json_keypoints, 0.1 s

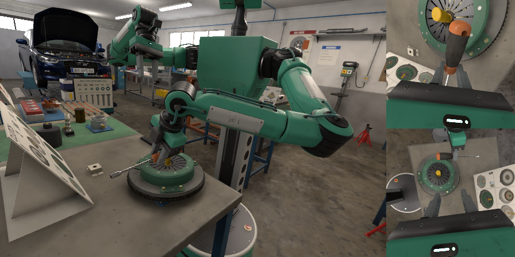R 518 -74 387, 20 36 -91, 98 -9 18, 46. L 605 91 168, -1 -40 -92, 8 91 -40, 27. Base. Camera 948 489 445, -74 -59 -33, -64 76 9
{"right": {"points": [494.5, -116.9, 496.5, 486.0, -70.5, 381.3, 550.7, -76.5, 393.0]}, "left": {"points": [606.5, 138.9, 278.2, 607.3, 112.8, 158.7, 603.4, 69.7, 177.4]}, "base": [0.0, 0.0, 0.000]}

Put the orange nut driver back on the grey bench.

{"right": {"points": [492.0, -127.6, 493.3, 486.5, -79.1, 378.8, 549.8, -95.4, 387.9]}, "left": {"points": [615.8, 130.8, 267.8, 620.0, 95.8, 152.7, 615.3, 77.6, 159.7]}, "base": [-0.1, -0.2, 0.000]}
